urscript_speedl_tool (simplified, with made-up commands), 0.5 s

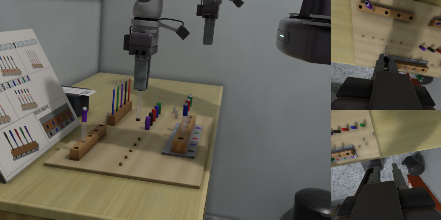R 152 112 1387, 0 100 0, 17 0 98, 34. L -41 194 967, -1 100 0, 16 0 99, 13. Base. Camera 369, 2 25 97, 100 -9 0

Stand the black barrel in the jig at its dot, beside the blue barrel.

right: speedl(in_tool([0.000, 0.000, 0.000, 0.00, 0.00, 0.00]), a=5)
right: rq_move(162)
left: speedl(in_tool([-0.184, 0.032, 0.036, 0.00, 0.00, 0.00]), a=5)
left: rq_move(255)
set_base([0.000, 0.000, 0.000])
